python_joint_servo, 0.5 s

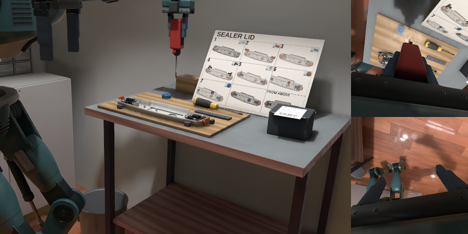R joints -11 119 21 121 -61 83 -143, 347 -332 289, 0 0 -100, 0 -100 0, 110. L joints 104 64 -91 86 -85 101 -87, 481 403 266, 1 -1 -100, 94 -33 2, 42. Torso joints 399. Base. Camera 637 -1003 384, -10 95 -30, 99 12 4
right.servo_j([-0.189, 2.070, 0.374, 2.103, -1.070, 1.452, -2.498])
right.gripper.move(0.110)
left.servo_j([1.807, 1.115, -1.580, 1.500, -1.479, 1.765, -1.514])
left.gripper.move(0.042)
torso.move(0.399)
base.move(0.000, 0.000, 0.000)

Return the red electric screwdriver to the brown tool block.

right.servo_j([-0.190, 2.068, 0.372, 2.104, -1.073, 1.451, -2.498])
left.servo_j([1.797, 1.162, -1.564, 1.182, -1.568, 1.791, -2.014])
left.gripper.move(0.032)
